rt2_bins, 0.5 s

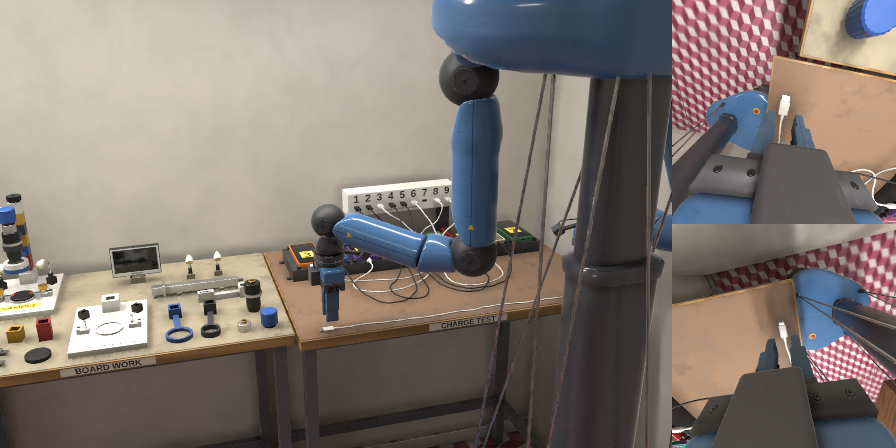R 229 -197 866, 0 0 -100, -100 2 0, 21. L 236 466 867, 0 1 -100, 100 -1 0, 26. Base. Camera -1183 803 1608, 91 -23 -34, -25 -97 -3

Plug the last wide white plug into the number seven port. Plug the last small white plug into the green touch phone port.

0 128 129 105 128 128 128 199 128 127 104 127 128 129 185 128 128 128
